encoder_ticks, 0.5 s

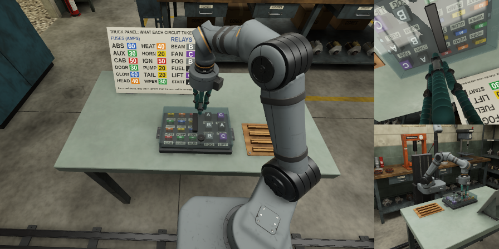R joints 35 -69 27 85 -23 80 167, 512 129 88, 0 0 -100, -41 91 0, 24. Torso joints 621. Base. Head 2 54. Camera 13 171 646, 59 2 -81, 3 -100 0
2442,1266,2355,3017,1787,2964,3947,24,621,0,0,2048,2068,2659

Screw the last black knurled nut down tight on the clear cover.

2444,1260,2352,3022,1787,2955,3957,37,621,0,0,2048,2066,2658
